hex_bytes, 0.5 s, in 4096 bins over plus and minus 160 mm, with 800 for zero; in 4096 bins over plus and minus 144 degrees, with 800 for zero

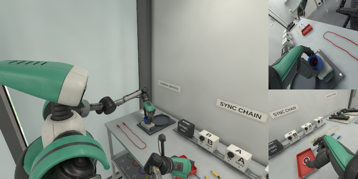R 204 580 538, 26 64 72, 94 -1 -33, 42, tips 15 8 124, 15 85 126, 7 44 74, -10 40 66, -22 39 59. L 79 631 995, -1 100 -1, -37 1 93, 51, tips 15 -14 124, 24 -80 125, 6 -80 125, -10 -43 56, -22 -42 51. Base. Camera 714, -2 36 93, 100 4 0

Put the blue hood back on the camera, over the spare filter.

80080080080080080090D8008008008008008008008008008008008008008008007FF80080780080059064A8128D680F80077880880177D80E800800800800800800800800800
